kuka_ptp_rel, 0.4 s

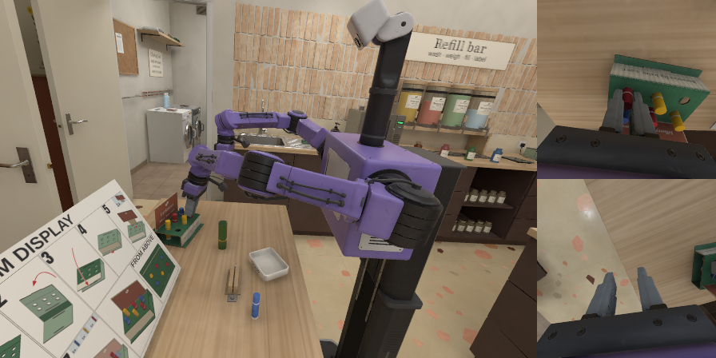R joints 122 69 62 106 -45 -108 78, 479 -346 156, 0 0 -100, 17 98 0, 34. L joints 96 -18 68 46 76 82 -150, 574 -148 65, 24 -4 -97, 18 98 0, 15. Torso joints 775. Base. Camera 349 645 512, -5 -93 -36, -100 2 9

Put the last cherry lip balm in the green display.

R: PTP_REL {A1 -0.03, A2 -0.04, A3 0.01, A4 -0.09, A5 0.01, A6 0.01, A7 -0.06}
L: PTP_REL {A1 0.03, A2 0.03, A3 0.00, A4 0.10, A5 -0.08, A6 -0.18, A7 0.18}
L: GRIP(28.0)
